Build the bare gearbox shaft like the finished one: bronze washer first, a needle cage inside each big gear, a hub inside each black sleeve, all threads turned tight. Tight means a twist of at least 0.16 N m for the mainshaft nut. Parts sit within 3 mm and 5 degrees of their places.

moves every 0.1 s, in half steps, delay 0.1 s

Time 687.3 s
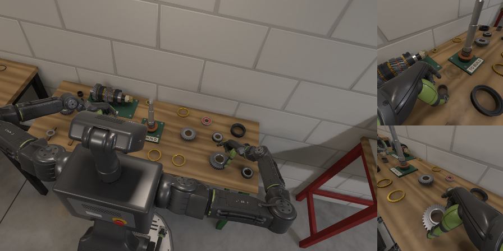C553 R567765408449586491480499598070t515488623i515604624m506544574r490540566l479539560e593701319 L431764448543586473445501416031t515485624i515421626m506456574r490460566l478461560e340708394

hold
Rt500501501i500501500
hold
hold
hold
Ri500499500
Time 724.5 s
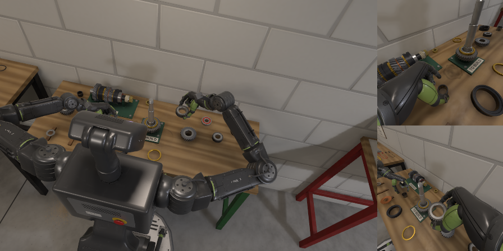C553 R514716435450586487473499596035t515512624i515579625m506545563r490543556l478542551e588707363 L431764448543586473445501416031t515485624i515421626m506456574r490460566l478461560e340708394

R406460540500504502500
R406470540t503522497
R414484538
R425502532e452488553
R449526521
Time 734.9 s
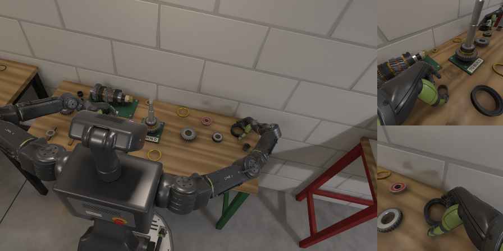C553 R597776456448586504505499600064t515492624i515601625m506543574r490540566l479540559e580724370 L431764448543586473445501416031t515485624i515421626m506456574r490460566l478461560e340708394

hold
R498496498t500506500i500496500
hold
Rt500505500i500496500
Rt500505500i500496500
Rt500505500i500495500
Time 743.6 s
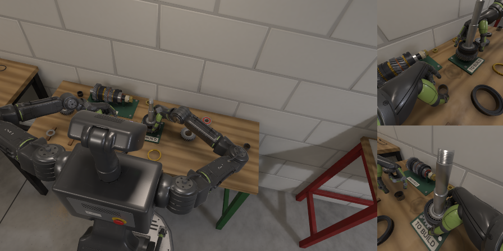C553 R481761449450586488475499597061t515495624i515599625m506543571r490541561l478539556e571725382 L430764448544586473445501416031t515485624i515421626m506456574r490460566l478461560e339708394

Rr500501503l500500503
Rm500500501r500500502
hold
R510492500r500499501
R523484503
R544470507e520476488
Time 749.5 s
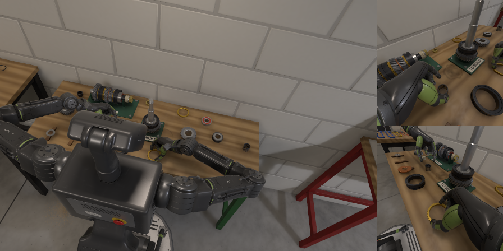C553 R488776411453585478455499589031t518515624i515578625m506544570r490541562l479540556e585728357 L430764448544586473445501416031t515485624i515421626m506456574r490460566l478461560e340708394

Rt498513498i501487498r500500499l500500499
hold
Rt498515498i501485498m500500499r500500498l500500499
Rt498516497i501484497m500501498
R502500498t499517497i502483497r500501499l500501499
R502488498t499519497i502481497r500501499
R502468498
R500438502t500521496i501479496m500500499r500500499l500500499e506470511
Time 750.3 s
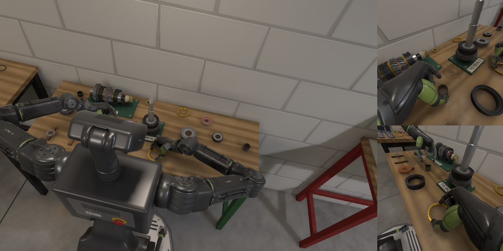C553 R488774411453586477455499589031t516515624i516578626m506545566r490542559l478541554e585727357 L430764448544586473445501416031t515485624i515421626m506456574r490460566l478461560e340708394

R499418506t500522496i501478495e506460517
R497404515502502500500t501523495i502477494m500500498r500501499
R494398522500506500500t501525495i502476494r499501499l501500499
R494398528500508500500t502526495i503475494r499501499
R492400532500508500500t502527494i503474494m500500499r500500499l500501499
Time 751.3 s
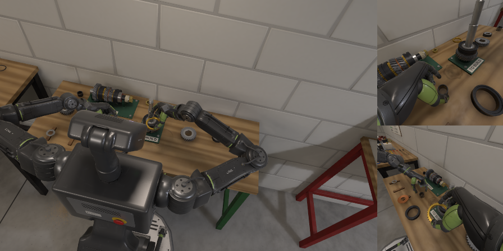C553 R485725425452586483465499594031t515515625i517578626m506545563r490543557l478542552e583708373 L431764448544586473445501416031t515485624i515421626m506456574r490460566l478461560e340708394

R491410545500510500500m500501499r500501499l500500499
R491426555500508502500
R489448564500508502500
R488476568500508500500
R489502564502508500500
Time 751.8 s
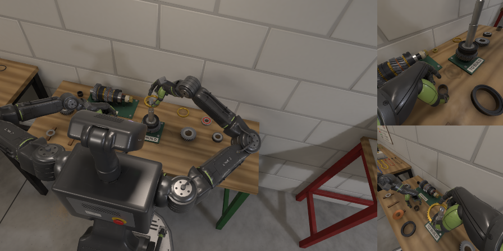C553 R482707440450586487473499596032t515515625i517578626m506545562r490543556l478542551e574698384 L430764448544586473445501416031t515485624i515421626m506456574r490460566l478461560e340708394

R491528547
R497548525e493520506
R500562510
R502572502
R502580498
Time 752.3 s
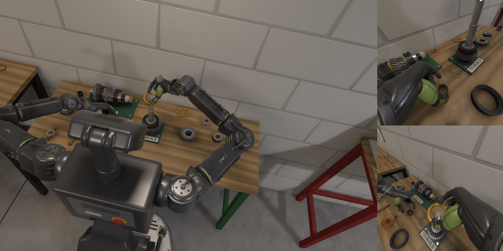C553 R480716449450586488475499597032t515515625i517578626m506545562r490543556l478542551e570701389 L430764448544586473445501416031t515485624i515421626m506456574r490460566l478461560e339708394

R502586498
R502586498
R502584498e502540489
R504580497e502534489
R504574497
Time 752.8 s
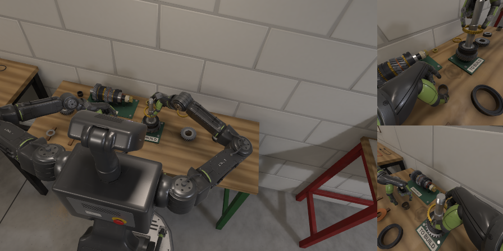C553 R480741449450586488475499597032t515515625i517578626m506545562r490543556l478542551e572713386 L430764448544586473445501416031t515485624i515421626m506456574r490460566l478461560e339708394

R502556498
R502534500
R502514498
R500502498
R500498498
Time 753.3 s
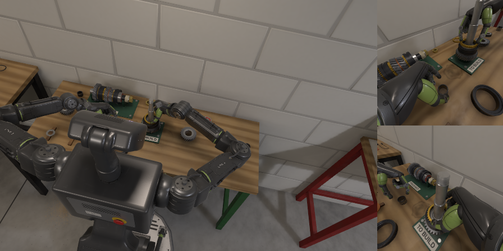C553 R481752449450586488475498597032t515515625i517578626m506545562r490543556l478542551e572719384 L430764448544586473445501416031t515485624i515421626m506456574r490460566l478461560e339708394

hold
hold
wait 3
R502500498 L500510498
R502502498498500500500 L499522496
R502506498 L499530496
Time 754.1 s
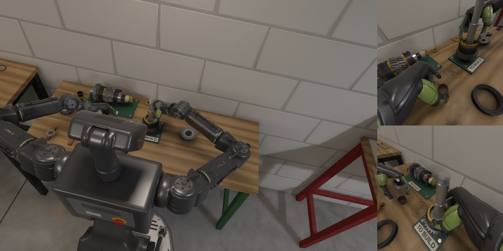C553 R480753449450586489475498597032t515515625i517578626m506545562r490543556l478542551e572719384 L430765448544586473445501416031t515485624i515421626m506456574r490460566l478461560e340708394

R502506498 L500534498
L502530498
L502522498
hold
hold
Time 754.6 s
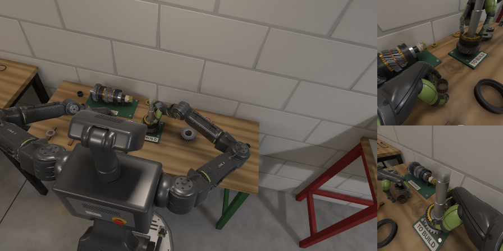C553 R481754449450586488475499597032t515515625i517578626m506545562r490543556l478542551e571720384 L430774448544586473445501416031t515485624i515421626m506456574r490460566l478461560e340711395

hold
Lt500495500i500505500
hold
Lt500495500i500505500
Lt500496500i500506500
L502498498t500496500i500506500
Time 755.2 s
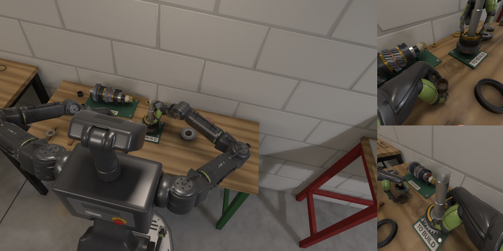C553 R481754449450586488475499597032t515515625i517578626m506545562r490543556l478542551e571720384 L430774448544586473445501416023t515480624i515427626m506457574r490460566l478461560e341711395

Lt500496500i500506500
Lt500496500
Lt500497499i500505499r500500499
Lt501493499i501508498m500500497r500500497l501500497
hold
Lt500491498i501508498m500500497r500500497
Lm500500497r500500497l500500498
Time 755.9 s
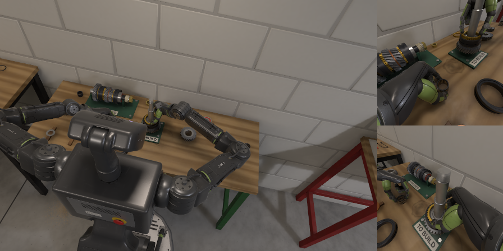C553 R481754449450586488475499597032t515515625i517578626m506545562r490543556l478542551e571720384 L430774448544586473445501416019t516478625i515432626m506456572r490460564l479461557e341711395

Lm500500497r500500497l500500498
Lm500500497r500500497l500499498
Lm500500497l501499498
R500498498t502524495i501476494m500499501r500499500l501500501
Rt501511498i500489498m500499505r499500503l501498502 Lm500499498r500499498l500499498
Rt500497500i499504500m500498508r500496506l501498507
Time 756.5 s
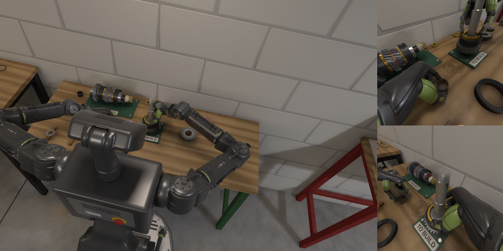C553 R480754449450586488475499597031t515515625i517578626m506545563r490543556l478542551e571720384 L430774448544586473445501416018t515477624i515432626m506456566r490460559l479460554e341711395

Rt500492500i499510500m500500506r500498508l500498505
Rt500490500i499511500m500500506 Lt501492499m500500499r499498499
Ri499506500m500500505r500500504l500500502
Rt500497500
Rt499500500m500500501l501500502
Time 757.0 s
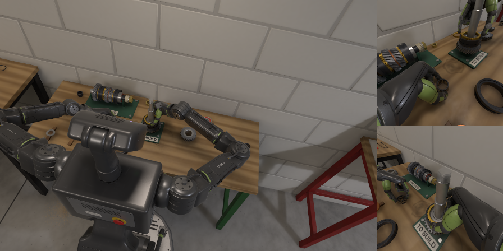C553 R480754449450586488475499597045t515506624i515588626m506544573r490540565l478539557e571720384 L430774448544586473445501416019t515477624i515432625m506455565r490458557l479459552e341711395

Rt500501500
Rt500501500
Rl500500501
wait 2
R515490501 L502482498
R529482504 L502462500
R551468508 L506434501
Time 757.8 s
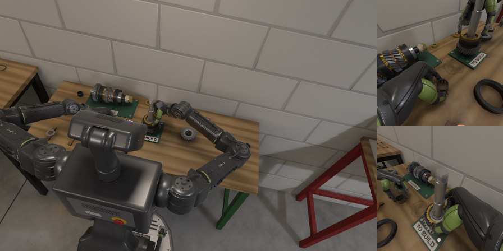C553 R482753450450586488475499597044t515506624i515588626m506544574r490540566l478539560e572720383 L430772448544586473445501416019t515477624i515432625m506456565r490458557l478459552e340711395

R568462510t500493500i500507500 L514414499
R583462507t500485500i500515499 L529402500
R592474499502502500500e536478458 L541400500500502500500
R596494490 L549402502
R596514478500504500500 L551404501500502500500e525472540
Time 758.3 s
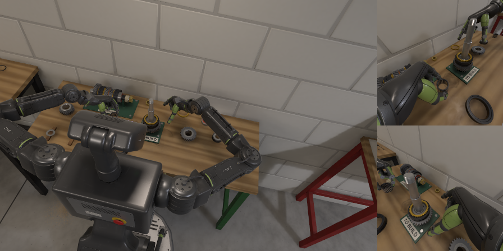C553 R502746451450586489476499597066t515492624i515602625m506544574r490540566l478539560e580715375 L437748448543586472445501417019t515478624i515432625m506456565r490458557l478459552e341706396

R592528470 L553404501
R588532469500504500500 L553404501500502500500
R576538472 L554406503500502500500
R563542477500502498500 L554406503500502500500
R544548485 L556408503500502500500
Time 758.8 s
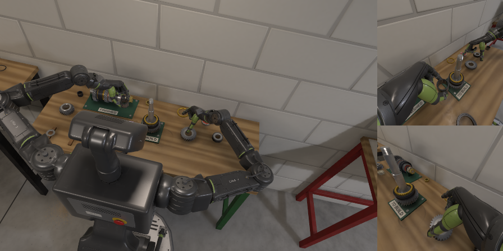C553 R525754444449586490479499598067t515491624i515603625m506544574r490540566l478539560e588716358 L451723449543586472443501418019t515477624i515432625m506456565r490458557l478459552e349699407

R525550491 L560412502
R511542494 L570426502e563458546
R504528497 L578444502500502500500e569462545
R500514498 L580472504e567470539
L572502503
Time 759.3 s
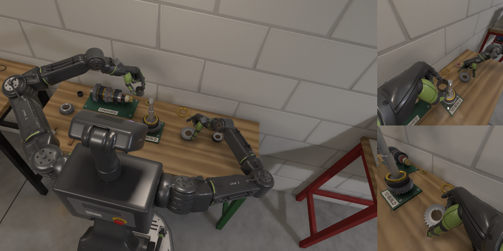C553 R530765443450586490479499598067t515491624i515603625m506544574r490540566l478539560e589718354 L469704450542586471442501419019t515477624i515432625m506456565r490458557l478459552e364688420

L551528501
L528546498502500498500
L510562498
L500570498
L495574497
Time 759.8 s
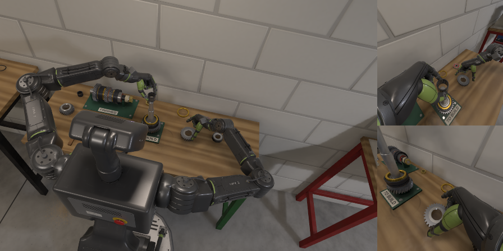C553 R530765443450586490479499598067t515491624i515603625m506544574r490540566l478539560e589719354 L480716451542586471442501419019t515477624i515432625m506456565r490458557l478459552e373690425

L497570496
L500554498
L498534498e500510500
L498516498
hold
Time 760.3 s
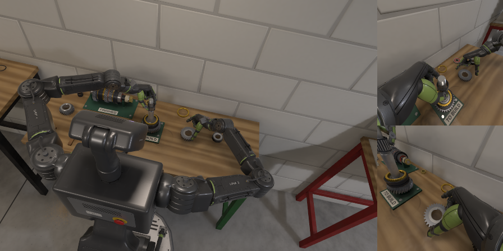C553 R530765443450586490479499598067t515491624i515603625m506544574r490540566l478539560e589719354 L480731451542586471442501419019t515477624i515432625m506456565r490458557l478459552e372698425

hold
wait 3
R496498501 L496498499
hold
L496498499
hold
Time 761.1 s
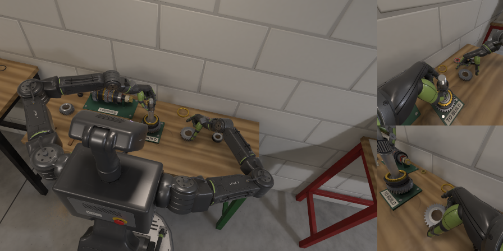C553 R530765443450586490479499598067t515491624i515603625m506544574r490540566l478539560e589719354 L479731451543586471442501419019t515477624i515432625m506456565r490458557l478459552e371698425

hold
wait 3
R498508498 L497500496
R497520496 L499504496
R495532497 L499510496
R498534498 L499516496
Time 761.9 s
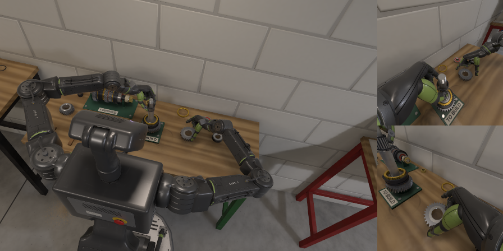C553 R529768443450586490479499598067t515491624i515603625m506544574r490540566l478539560e588720354 L479731451543586471442501419019t515477624i515432625m506456565r490458557l478459552e371698424

R498528500 L498528498
R500520498t500506501i500494501 L498540498
R498510498502502500500 L498546498
R498502498t500505500i500495500 L499548496
R500498498500500500500t500503500i500496500 L500548498500500500500
